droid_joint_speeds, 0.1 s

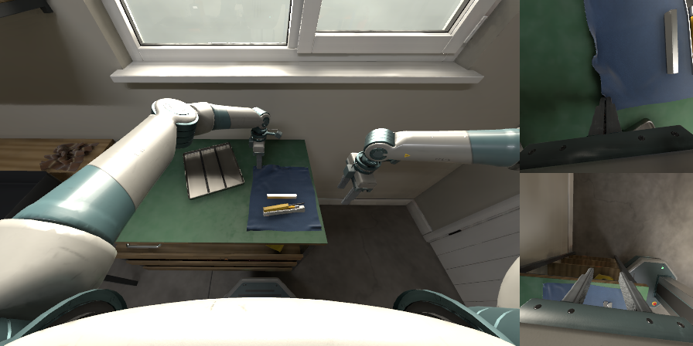R joints 93 60 -116 122 -102 70 -22, 483 -329 102, 0 0 -100, -100 6 0, 60. L joints 83 1 -116 52 106 -69 -45, 694 2 23, -11 0 -99, -99 4 11, 1. Torso joints 772. Base. Head 0 52. Camera 132 -2 689, 61 0 -79, 0 -100 0

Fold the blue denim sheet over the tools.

[0.00, 0.00, 0.00, 0.00, 0.00, 0.00, 0.00, 0.53, 0.00, 0.00, 0.00, 0.00, 0.00, 0.00, 0.00, 1.00, 0.000, 0.000, 0.000, 0.00, 0.00, 0.00]
